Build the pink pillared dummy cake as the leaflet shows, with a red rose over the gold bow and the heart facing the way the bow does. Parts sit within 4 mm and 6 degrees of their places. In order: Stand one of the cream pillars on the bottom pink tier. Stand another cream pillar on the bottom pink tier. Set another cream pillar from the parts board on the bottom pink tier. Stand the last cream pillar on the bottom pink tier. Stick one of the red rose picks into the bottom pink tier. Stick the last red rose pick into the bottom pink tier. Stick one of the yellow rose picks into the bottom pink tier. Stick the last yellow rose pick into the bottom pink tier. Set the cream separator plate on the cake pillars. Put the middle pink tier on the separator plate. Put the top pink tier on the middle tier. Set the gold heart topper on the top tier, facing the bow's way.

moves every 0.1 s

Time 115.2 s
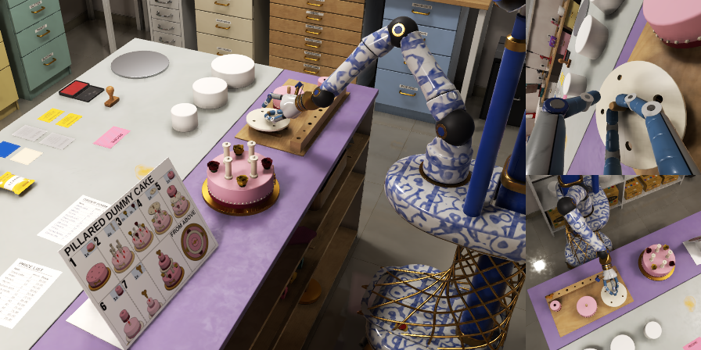C537 R502789728430554546545584470022t500470646i513505648m488505647e605699699

R499459495500499500500
R497459490500498500500
R495461481500497500500
R493465473500495499500
R491471465500493500500
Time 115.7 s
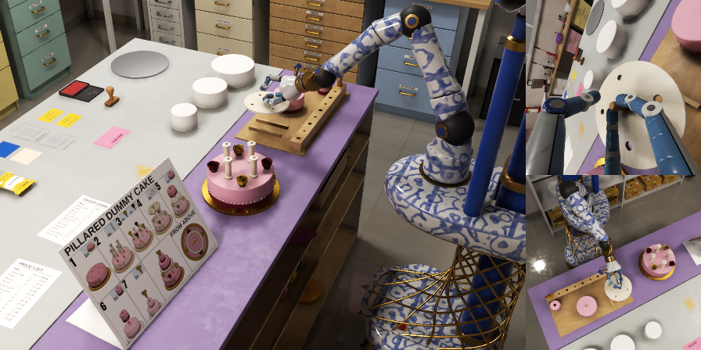C537 R500768720428554543547584472022t500470646i513505647m488505647e609684685

R489477459500493500500
R489483456500492500500
R488487452499491500500
R488489452499491500500
R488489452500491500500
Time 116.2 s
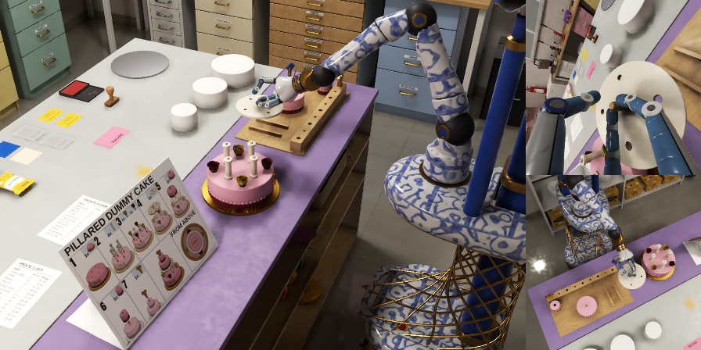C537 R494759696422554531550584479022t500470646i513505647m488505647e609678674

R488489451500491500500
R488489451500491500500
R487489452500491500500
R487489452500491500500
R488489451500491500500
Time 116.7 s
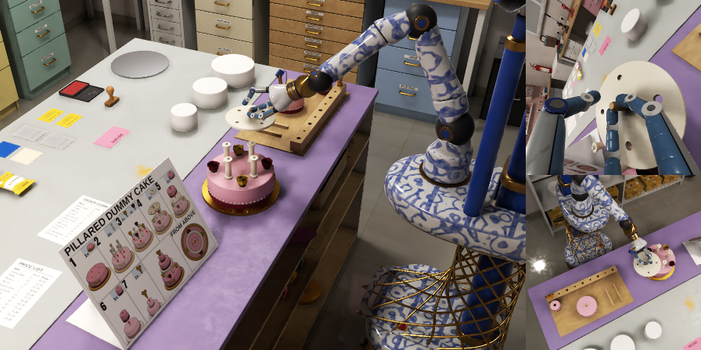C537 R487754669418554519553584488022t500470646i513505647m488505647e606676665

R489489452499491500500
R489491454499491500500
R489495455500492500500
R490503460500493500500
R492510467500494500500
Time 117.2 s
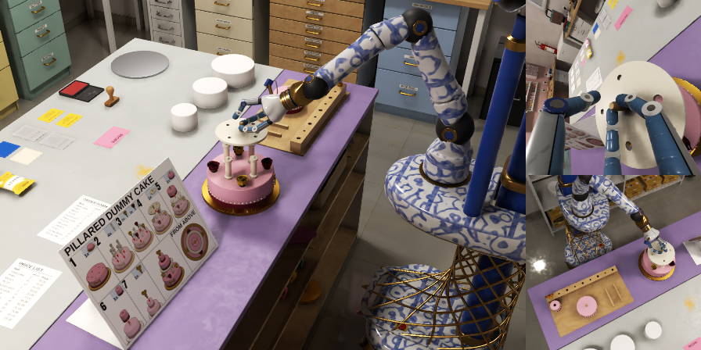C537 R481751645417555506555584496022t500470646i513505647m488505647e601677659

R495514481500496501500
R498515493
R500509500
R500503500
hold
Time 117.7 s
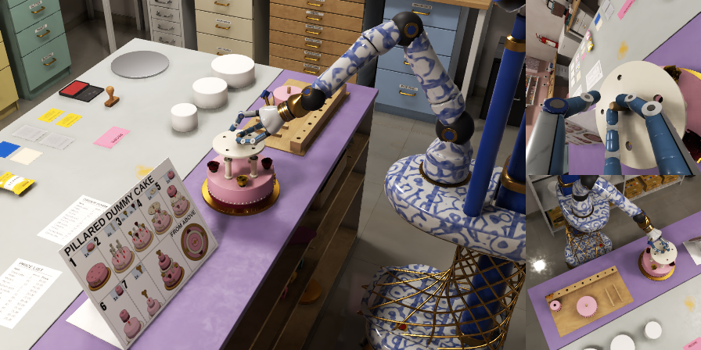C537 R479757639416554503554584498022t500470646i513505647m488505647e597680662

hold
hold
hold
hold
R501502500502501500500
R502505499504503499500
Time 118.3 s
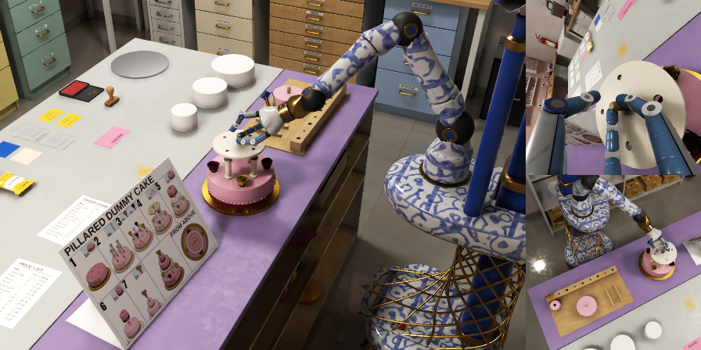C537 R480758639416554505554584499022t500470646i513505647m488505647e596680661

R503507498504504499500
R503507498504504500500
R502507500
R500507499
R499506500
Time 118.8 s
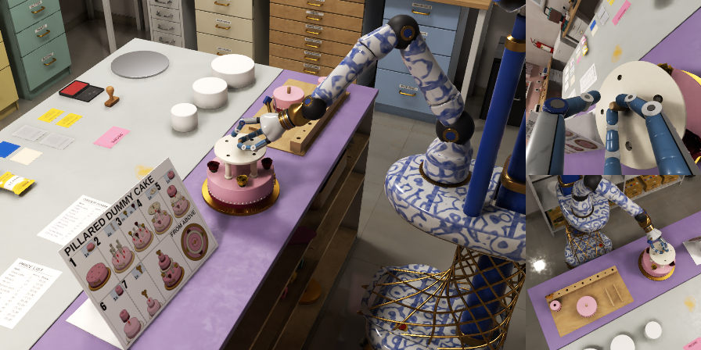C537 R480762639417554511554584500022t500470646i513505647m488505647e594682660

R499505500
hold
R500501500
Ri497501499m502502500
Ri494502498m503503500
Ri492502497m505505500
Ri489502496m507505499
Ri504507499m495507500
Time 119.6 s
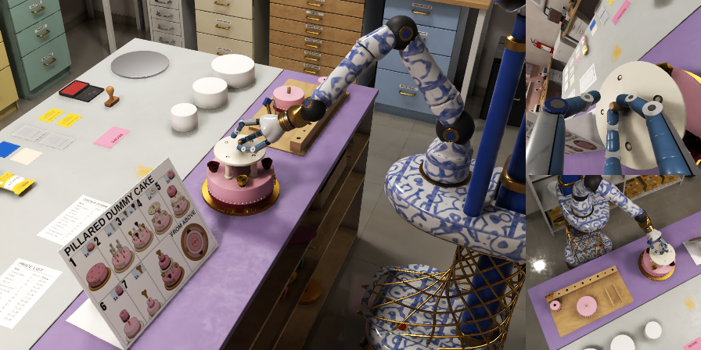C537 R480762639417554511554584500023t500470646i513506647m487506648e593682660

hold
Ri505506499m494504499
Ri508503500m493502499
Ri508502501m493502500
Ri505501501m495502500
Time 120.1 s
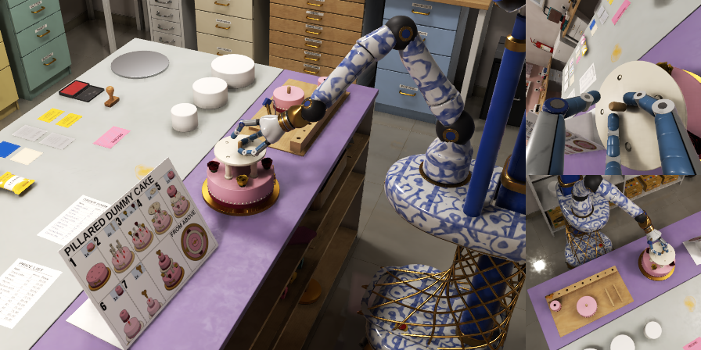C537 R480763639417554511554584500038t500470646i522513647m478512647e592683660

Ri502500500m498501500
hold
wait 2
R500491500t500496500i506504500m494504500
R501480500t500491500i511507500m489507500
R502470500t500486500i515509500m485509500
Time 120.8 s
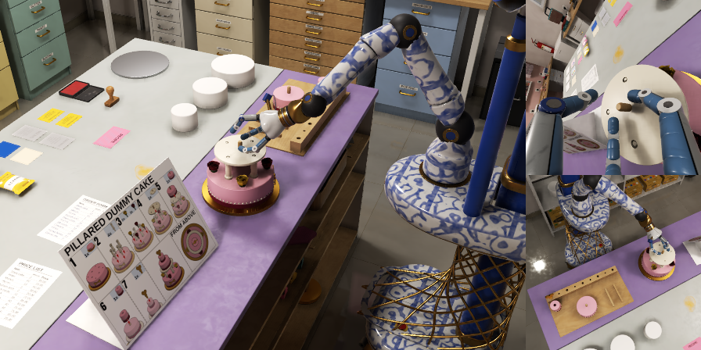C537 R480757639417554511554584500054t500464647i530517647m470517647e595681659

R502462502t500483500i516509500m484509500
R504459507500501499500t500482500i516509500m484509500
R507461515500502499500t500482500i516509500m483509500
R510471528500503500500t500483500i516510500m483510500
R513484539500505500500t500483500i516510500m484510500
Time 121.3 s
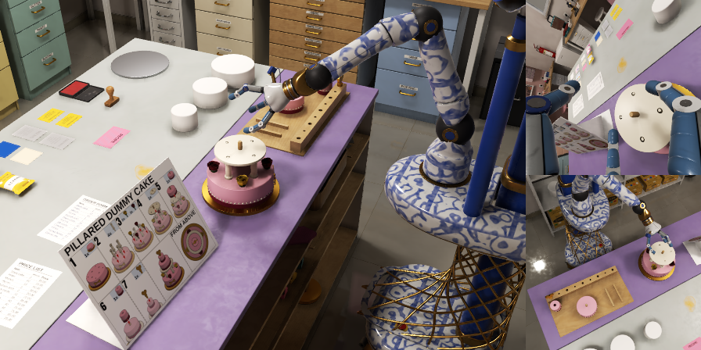C537 R484739648417554514555584498110t500436647i554531647m445531647e607673654

R514497546499506500500t500483499i516509499m484509499
R514506548499506500500t500487500i514508499m486508499
R514512549499506500500
R514514548500506499500t500496501
R514514548500506499500t500496499
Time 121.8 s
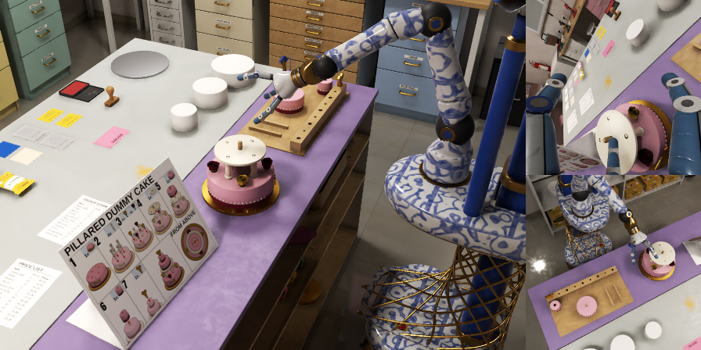C537 R492743674419555522554583491142t500419647i571541646m429541646e614671657

R515514548499506500500t500498499
R515514549499506500500
R515514549500506500500
R514513548500507500500
R515513548499507500500
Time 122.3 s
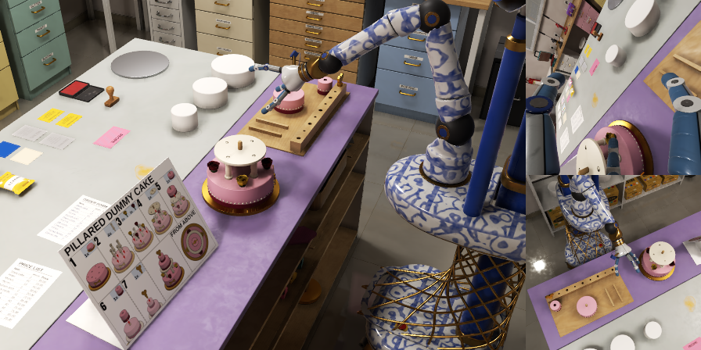C537 R500751700422555530553583483142t500418646i571541646m429541646e616673667

R515514548499506500500
R515514549499506500500
R514513548500506500500
R514513548500506500500
R515514548499506500500
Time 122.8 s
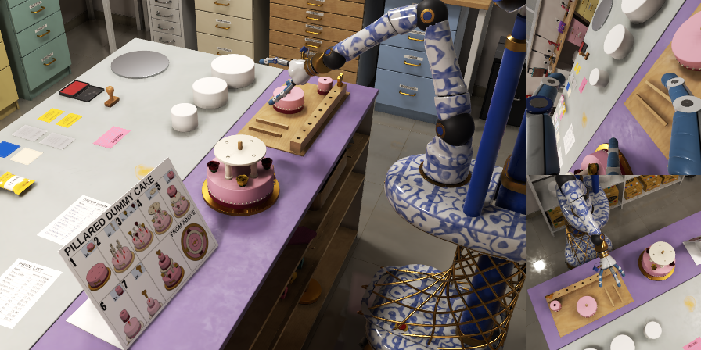C537 R508758726426556538551583477142t500418646i571541646m429541646e618678681

R515513549499506500500
R515513548500506499500
R515514548500507499500
R514514548499507500500
R514513547499506500500
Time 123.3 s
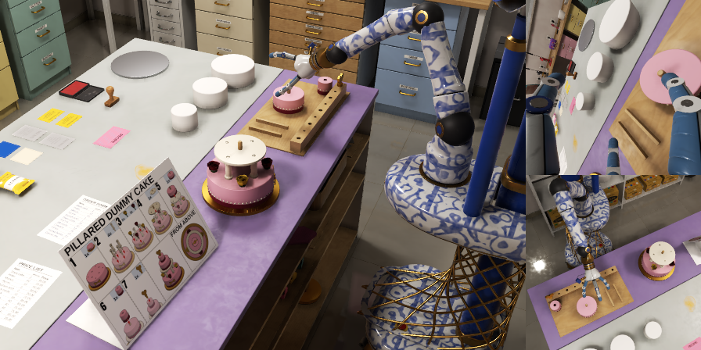C537 R516766753431558545549582469142t500418646i571541646m429541646e619685692

R514512544500505500500
R512511539500505500500
R509508529500504500500
R506505519500503500500
R504502509
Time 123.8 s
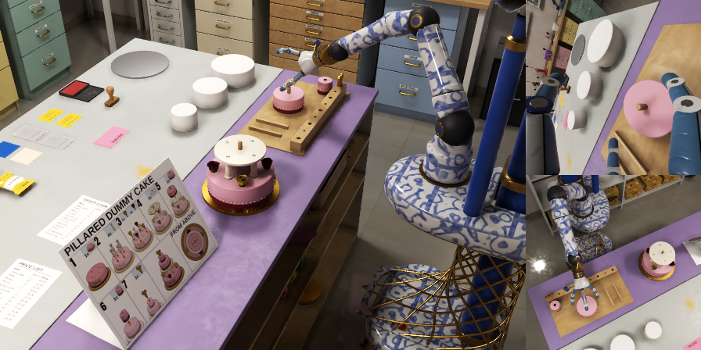C537 R521770769435558549547581465142t500418646i571541646m429541646e619692699

R501501503
hold
hold
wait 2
Ri507504496m493504496
hold
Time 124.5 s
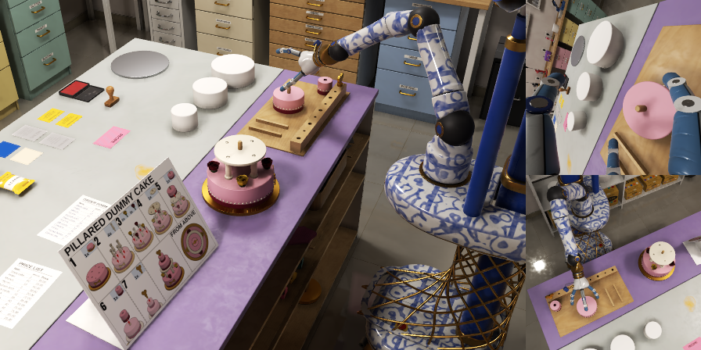C537 R521770769435558549546582466142t500418646i574543645m426543645e619692700

Rt500500501
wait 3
Ri501500500
hold
hold
R498506502
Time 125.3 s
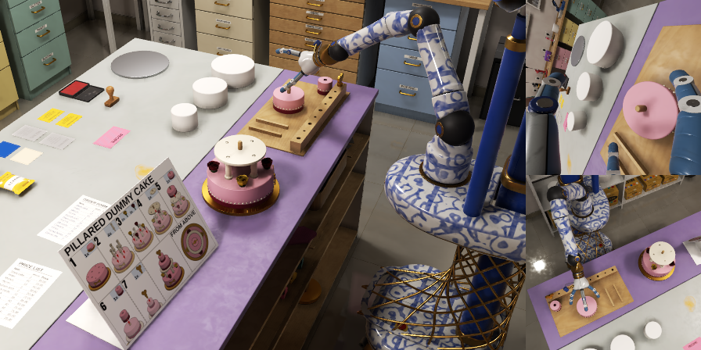C537 R521770769435558549546582466142t500418647i578545642m422545643e619692700

R495513503
R494522504
R494527504501500501500
R496528503
R498526502
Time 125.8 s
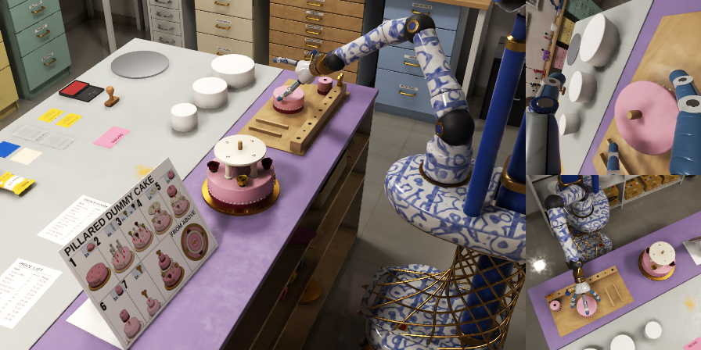C537 R518782771434557549546582466142t500418647i578545642m422545642e619702708

R499521500
R500515500
R500508500
hold
hold
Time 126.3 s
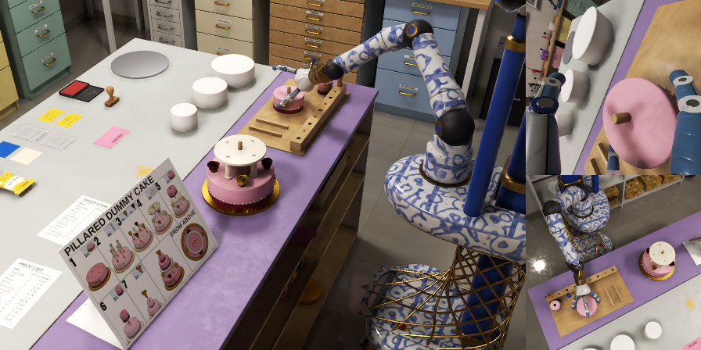C537 R518789771434557549546582466142t500418647i578545642m422545642e620707712

hold
Rt500503499i490495504m510494504
Rt500505500i488494504m512493504
Ri489494503
Ri493496501m507496501
Rt500502500i495497501m505497501
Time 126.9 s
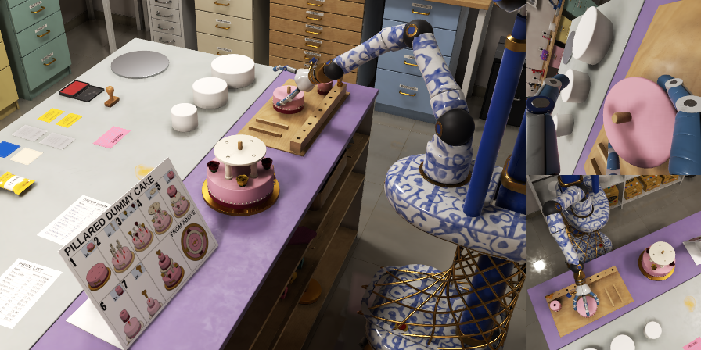C537 R518789771434557549546582466137t500423647i566538646m434538646e620707712

Ri499499500m501500500
Rt500502499
Rt500503499
Rt500501501i495498502m505497502
Rt500506502i487493503m513493503
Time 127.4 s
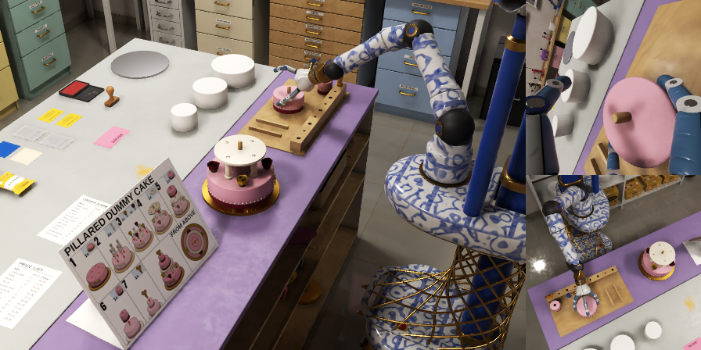C537 R518789771434557549546582466134t500426647i565537646m434537647e620708713

Rt500512503i479488504m521488504
Rt500515502i475487503m525487503
hold
Rt500504501i478493503m522493503
Rt500498500i481496502m519496502
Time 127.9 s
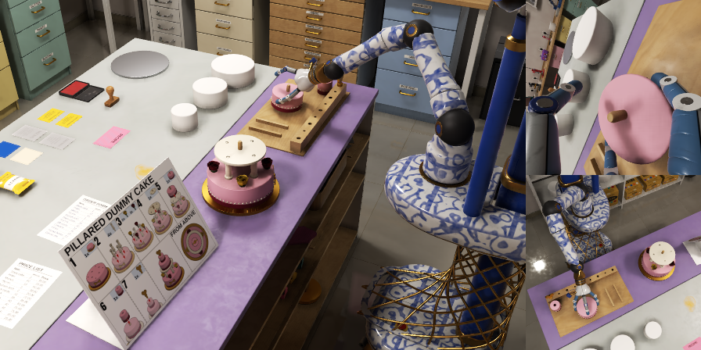C537 R518789771434557549546582466117t500441650i564529648m436529648e620708713

Rt500486497i499507499m502507499
Ri498508499m502508499
Ri499506499m502506499
Rt500497499i496504500m504504500
hold
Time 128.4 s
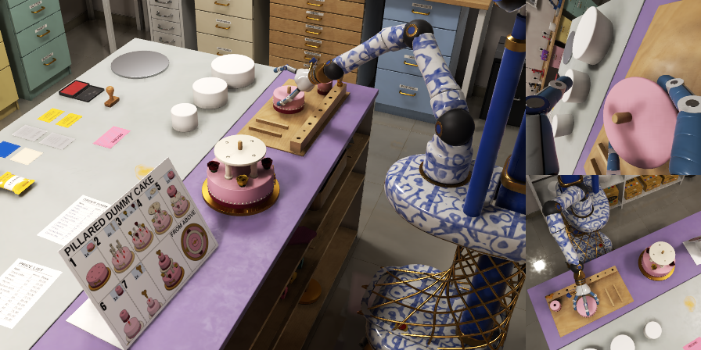C537 R518789771434557549546582466133t500428647i565538646m435539646e620708713

Ri495501501m505500501
Ri494499501
R500499500m506498501
R500491500i493498501
R500480498m507497501
R497471489500499500500i493497502m507497502
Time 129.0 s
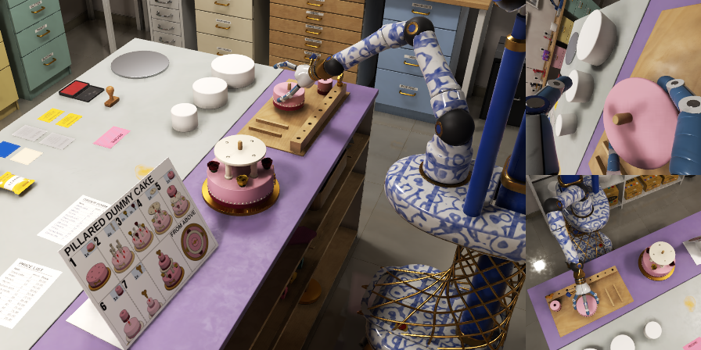C537 R518783770434557549546582466133t500428647i565539645m435538645e620704710

R493468479499498500500i492497502m508497502
R489470468500497500500i492497502m508497502
R487475459500496500500i491497502m509496502
R485478454500495500500i491496502
R483480452500495500500i490496503m510496503
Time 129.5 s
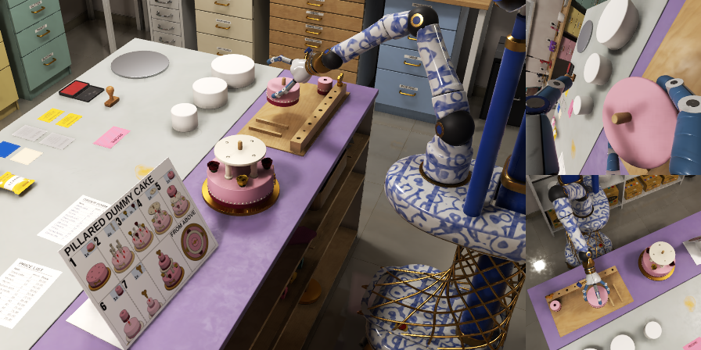C537 R511769750431556545548583470132t500428647i565537646m435537646e618691698

R484481451500495499500
R484481450499494499500i489497503m511497503
R484481450499494500500i489497502
R484481450500495500500m512497502
R484481451500495500500i488497502
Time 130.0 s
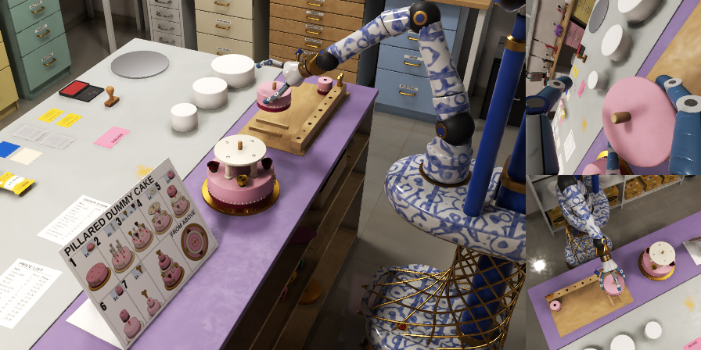C537 R502759723427557538551582474131t500428647i564536646m436536646e614681683

R484481450500495500500i488497502e491485463
R484481451500494500500i487497502m513497502e491486462
R484481450500494499500e493489464
R484482450500495499500e494491466
R484482450500495500500i486497502m514498502e496493470
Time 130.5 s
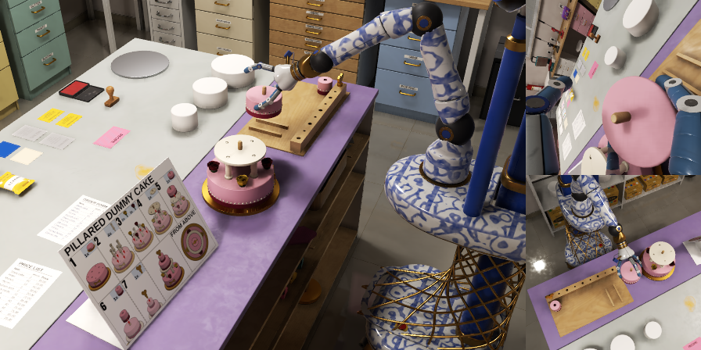C537 R493749696424557531553582479130t500428647i564536646m436536646e610674664

R484482450500495500500
R485482451499495500500i485497502m515498502
R485482451499495500500
R484481451500494500500
R484481451500494500500i484497503m516497503
